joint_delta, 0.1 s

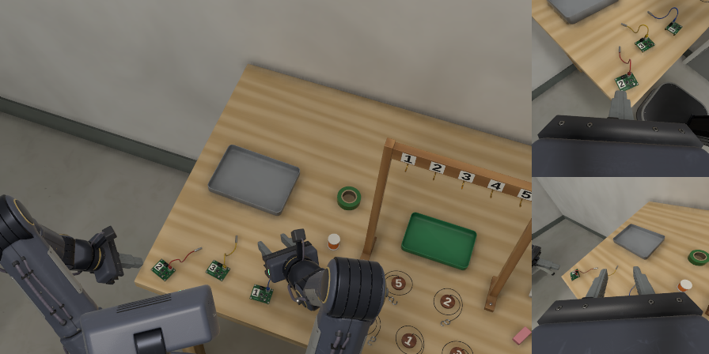R joints -30 31 -19 133 142 33 15, 447 -10 949, 59 60 -54, 65 -75 -12, 46. L joints 46 30 -3 121 56 36 26, 365 314 819, 41 -53 -74, -79 -61 -1, 0. Torso joints 501. Camera -290 -252 2486, 50 17 -85, 29 -96 -2

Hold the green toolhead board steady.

R452584507477547533458493 L497501497497495504508501
